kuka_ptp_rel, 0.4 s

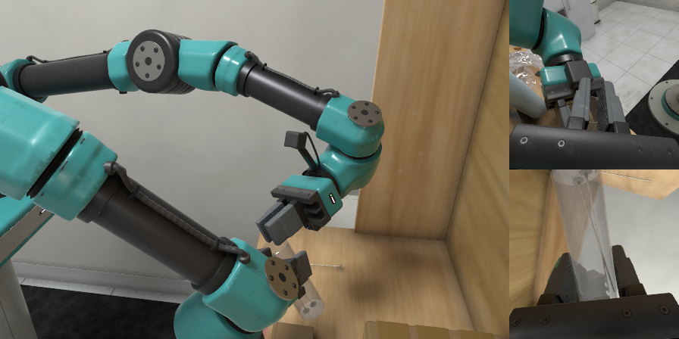R joints 5 54 79 72 54 -158, 730 -107 146, 33 90 -29, -88 17 -45, 43. L joints -15 75 35 50 101 51, 705 -105 212, -57 -77 -28, -69 63 -35, 13. Camera 790 -649 623, -18 85 -49, 98 20 0

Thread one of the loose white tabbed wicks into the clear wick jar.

R: GRIP(33.2)
L: PTP_REL {A1 0.07, A2 0.03, A3 -0.28, A4 0.01, A5 0.21, A6 0.15}
